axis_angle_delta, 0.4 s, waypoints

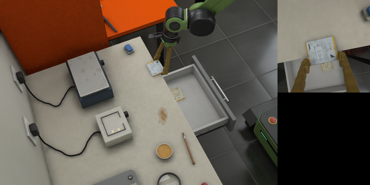R 803 -334 770, 25 1 -97, 0 -100 -1, 74. Camera 1169 536 1982, -15 -53 -83, -93 37 -7

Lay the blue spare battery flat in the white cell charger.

position: 8.9 7.0 8.0; rotation: -0.09 1.00 0.02 1.0; gripper: 6.5
